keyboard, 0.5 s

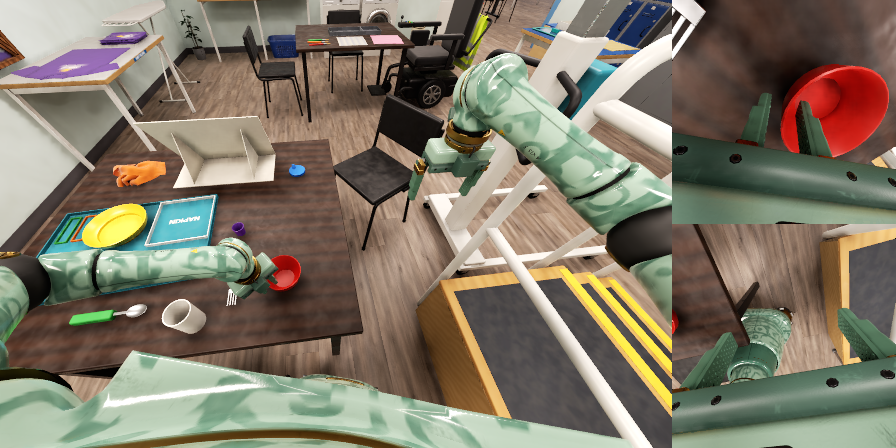R 229 351 364, 0 100 -1, 99 0 11, 110. L -197 625 260, 13 98 14, 72 -19 67, 28. Base. Head 8 52. Camera 660, 0 79 61, 100 0 0

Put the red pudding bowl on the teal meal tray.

L> x28
